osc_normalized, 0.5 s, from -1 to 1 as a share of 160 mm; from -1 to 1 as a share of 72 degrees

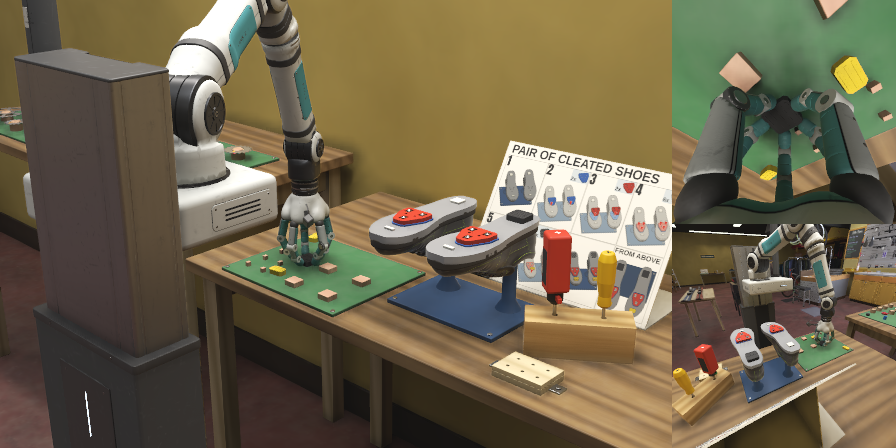R 525 214 16, 0 0 -100, 7 100 0, 39, tips 0 -29 147, 25 -8 146, 15 22 146, -15 22 146, -26 -8 146. Base. Camera -800 -1197 809, 66 66 -35, 70 -71 -2

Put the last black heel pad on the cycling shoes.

[0.097, -0.235, 0.414, 0.006, 0.000, 0.008, 0.70, 0.000, 0.000, 0.000, 0.000, 0.000, 0.000, 0.006, -0.007, 0.003, -0.006, -0.001, 0.009, 0.000, 0.000, 0.000, 0.000, 0.000, 0.000]
